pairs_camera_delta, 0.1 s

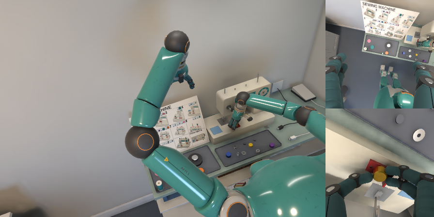R 436 100 1396, 6 66 75, -66 59 -47, 21, tips 0 -21 130, 12 18 131, -12 18 131. L 46 -58 870, 2 57 82, 89 -39 25, 126, tips 0 75 145, 12 -74 147, -12 -74 147. Base. Camera 1136, -17 -74 -65

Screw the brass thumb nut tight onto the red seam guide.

R: position x=+0 y=+1 z=+0 rotation rx=-4.7 ry=-20.7 rz=-18.4 grip=-1 thumb thumb_x=+0 thumb_y=+1 thumb_z=-1 index index_x=+0 index_y=+0 index_z=+0 middle middle_x=+0 middle_y=+0 middle_z=+0 | L: position x=+0 y=+0 z=+1
